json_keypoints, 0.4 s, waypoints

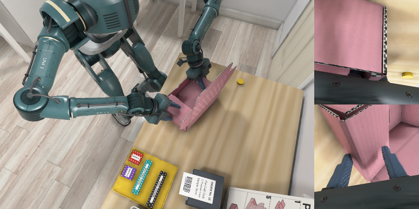R 496 -124 82, 35 58 -74, 0 79 62, 52. L 498 99 23, 49 -1 -87, 2 100 0, 9. Base. Camera 723 -426 865, -34 32 -88, 74 67 -4
{"right": {"points": [454.4, -193.3, 171.2, 496.1, -152.4, 60.3, 496.3, -95.7, 104.6]}, "left": {"points": [438.9, 99.3, 127.3, 498.3, 113.1, 22.9, 497.7, 84.1, 22.8]}, "base": [0.0, 0.0, 0.000]}

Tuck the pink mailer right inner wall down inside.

{"right": {"points": [453.5, -187.1, 171.6, 496.1, -148.3, 60.3, 496.6, -91.0, 103.7]}, "left": {"points": [438.9, 99.4, 119.3, 498.3, 111.9, 14.9, 497.8, 85.2, 14.8]}, "base": [0.1, 0.1, 0.000]}
